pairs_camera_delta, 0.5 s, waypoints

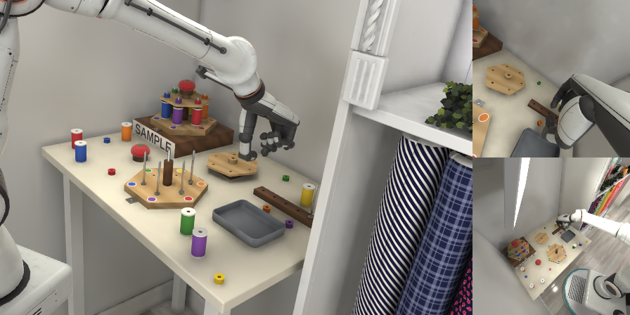R 56 3 1115, -9 90 42, 73 -23 65, 9, tips 24 45 155, 25 88 157, 9 62 105, -14 57 94, -31 56 84. Camera 587, 12 -91 -41

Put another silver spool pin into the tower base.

position x=+137 y=+51 z=-34 rotation rx=-0.9 ry=-0.4 rz=+0.9 thumb thumb_x=+0 thumb_y=+0 thumb_z=+0 index index_x=-1 index_y=-1 index_z=+0 middle middle_x=+0 middle_y=+1 middle_z=+0 ring ring_x=+0 ring_y=+0 ring_z=+0 little little_x=+0 little_y=+0 little_z=+0
